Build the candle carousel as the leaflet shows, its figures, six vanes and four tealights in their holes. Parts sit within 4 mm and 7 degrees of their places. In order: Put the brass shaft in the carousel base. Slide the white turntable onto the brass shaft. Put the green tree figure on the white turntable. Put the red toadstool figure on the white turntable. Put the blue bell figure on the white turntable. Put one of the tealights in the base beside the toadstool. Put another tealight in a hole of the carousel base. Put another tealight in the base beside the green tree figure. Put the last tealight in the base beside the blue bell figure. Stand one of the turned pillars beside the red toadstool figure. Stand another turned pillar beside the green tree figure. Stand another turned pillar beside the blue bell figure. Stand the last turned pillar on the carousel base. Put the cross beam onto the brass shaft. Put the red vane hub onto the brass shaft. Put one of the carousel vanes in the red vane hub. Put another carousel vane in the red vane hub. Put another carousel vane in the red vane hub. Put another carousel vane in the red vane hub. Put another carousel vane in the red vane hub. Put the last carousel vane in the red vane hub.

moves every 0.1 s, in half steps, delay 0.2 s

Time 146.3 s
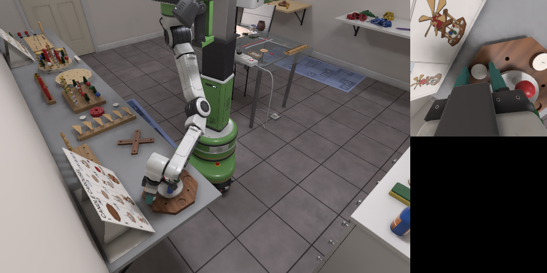C541 R439738408475597502512500599046e488668479

R478458518
R453460536502502500512
R430464551
R413470564
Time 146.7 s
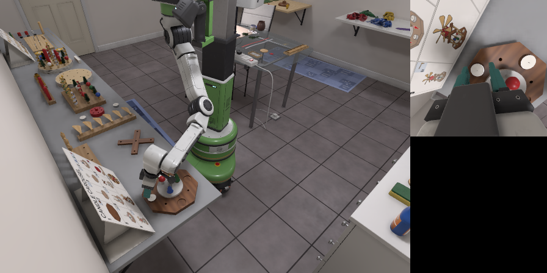C541 R437729411475597502512501599046e491667480

R404476575
R399480582e488522519
R399482585500498500500e483520516
R400486587e479522516
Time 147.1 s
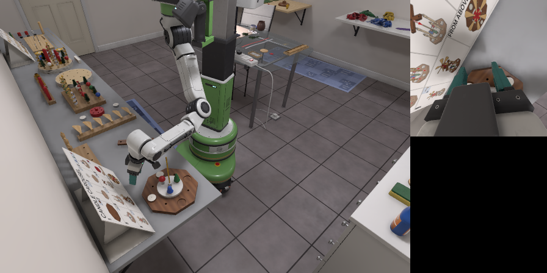C541 R422722423476597503512500599058e489671483

R402490589502498500500e473524516
R402492593502498500500e469524517
R404494593500496500500e467522517
R406498595500494500500e464522519
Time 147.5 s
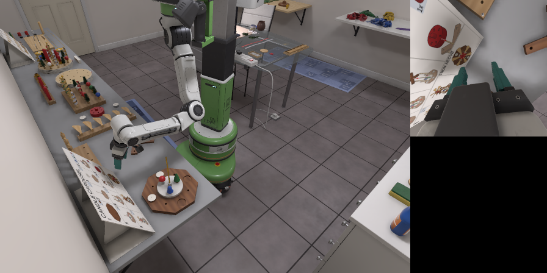C541 R399718444476597502511500599058e481675485

R408502597500494502500e462522520
R411504599502494502500
R413506600502494500500
R413508602500494500500
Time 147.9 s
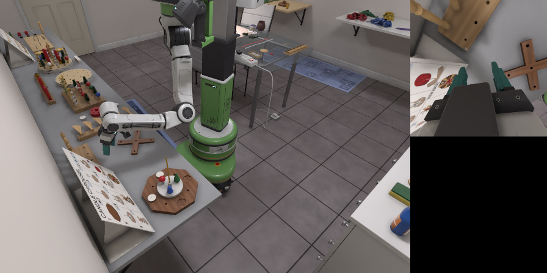C541 R380717465475597501507501600058e470679487

R415510602500494500500
R417512602500494500500
R417514604500494500500
R419516606500494500500e444504521
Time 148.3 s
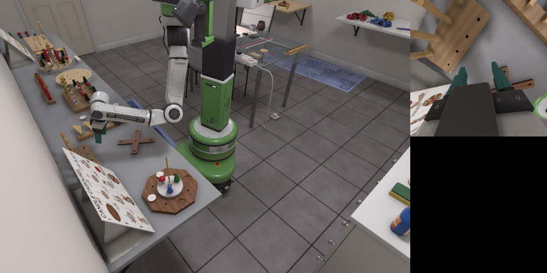C541 R362718487475597500502500600058e456682491

R419518606500494502500e440500522
R419520604500496502500
R419520606500498500500
R421520606500498500500
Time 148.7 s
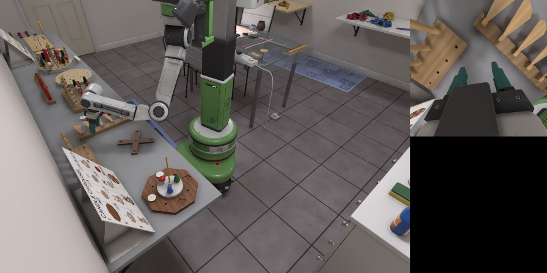C541 R348720507475597499498500600058e440682495

R419520606
R419520604
R417522602e425472541
R417522598
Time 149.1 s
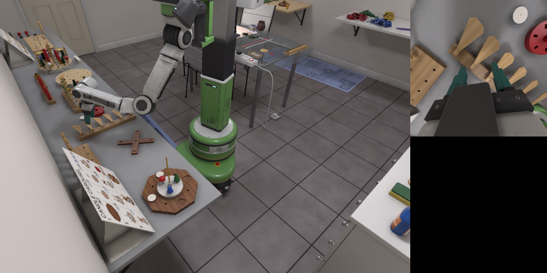C541 R332723530476597499496500600058e421679503

R418522594
R425524581
R435524562
R449524541
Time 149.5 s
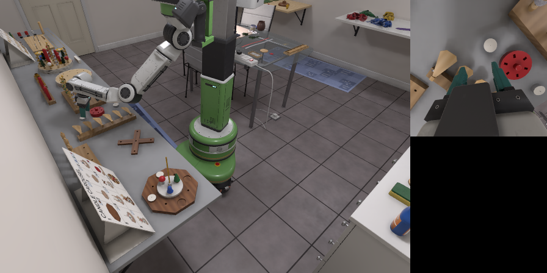C541 R314728554476597498496501600058e401670515

R466524521
R478522506
R486516499
R490512499
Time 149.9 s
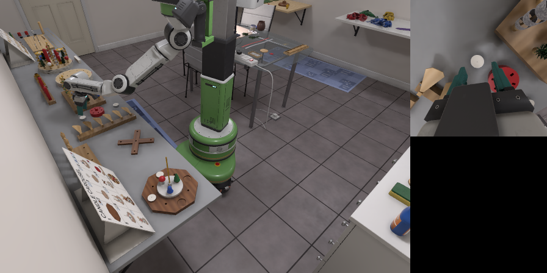C541 R306732562476597499496500600058e392664527

hold
hold
hold
hold
hold
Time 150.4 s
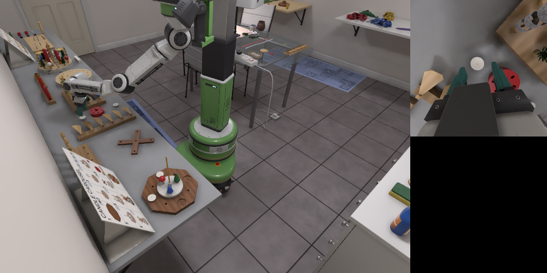C541 R305733562475597499496500600058e391664528

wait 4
R492508501
hold
hold
hold
R492514499
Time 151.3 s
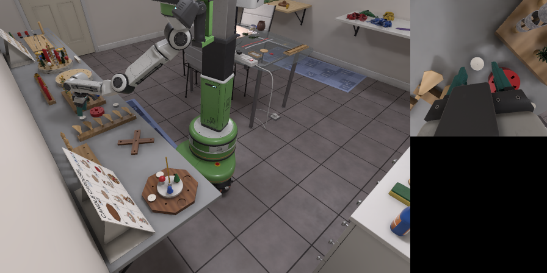C541 R305733562475597499496500600058e391664528

R490522497500500502500
R486530495
R484538495500498502500
R482540496
R484536497500500500460
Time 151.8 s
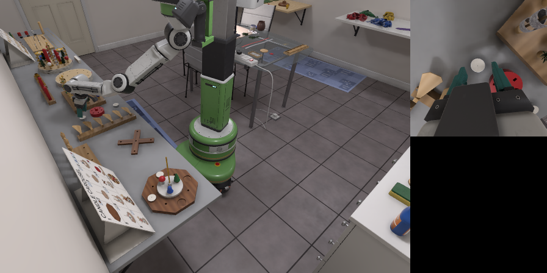C541 R304736561474597499496500600058e391664529

R484526499500500500460
R488518499500500500460
hold
R492508499500500500460
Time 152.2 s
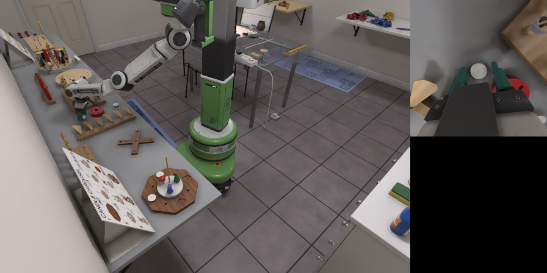C541 R303742561474597499496500600058e389662533

R490508499500500500460
R490508499500500500461
hold
R492508501
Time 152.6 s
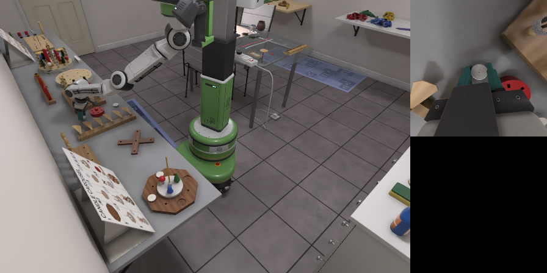C541 R302742561474596499495500600037e389662533

hold
hold
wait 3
R494502499
R498492496
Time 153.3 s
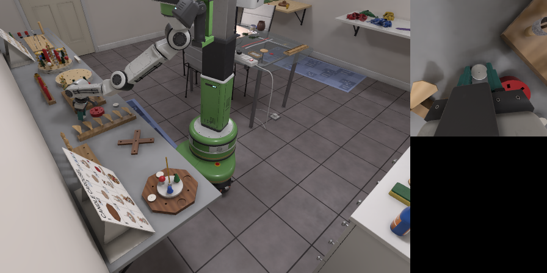C541 R302742561473596499495500600036e389662533

R505476491
R515464485
R533452471e553536423
R551444459
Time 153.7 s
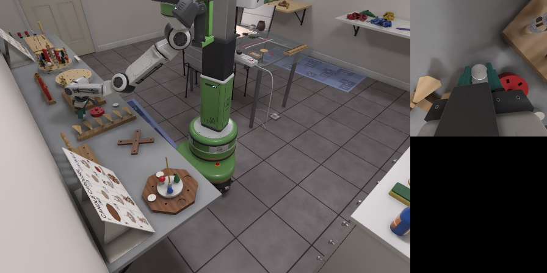C541 R304738560473596499495500600036e391664530

R572448447502498498500
R585454438502496498500
R594464429500492498500
R600470427500490496500e612550446
